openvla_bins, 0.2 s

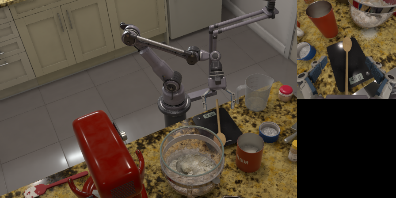R 312 48 1784, 7 100 4, -99 7 15, 106. Camera 2345, -9 -71 -70

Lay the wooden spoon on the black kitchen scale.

128 127 128 128 128 128 254
